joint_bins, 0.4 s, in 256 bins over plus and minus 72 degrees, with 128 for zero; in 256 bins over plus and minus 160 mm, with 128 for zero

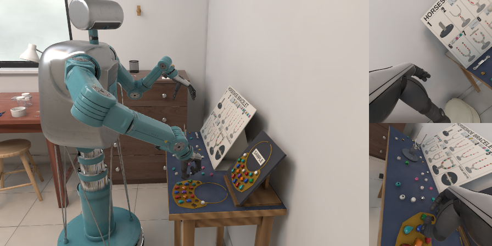R joints 87 73 -112 99 102 -25 -32, 462 -345 24, 0 0 -100, 71 70 0, 8, tips 18 30 107, 18 63 108, 6 43 74. L joints 30 34 -10 126 30 -101 27, 479 279 158, 0 0 -100, -100 0 0, 96, tips 15 12 123, 21 -106 124, 4 -106 125. Torso joints 300. Base. Camera 360 -1212 581, 8 93 -36, 100 -8 2

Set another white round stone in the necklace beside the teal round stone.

117 115 144 115 155 97 64 18 128 128 128 128 128 128 128 128 128 128 128 128 128 128 128 128 255 128 128 128 128 128 128 128 128 128 128 128 128 128
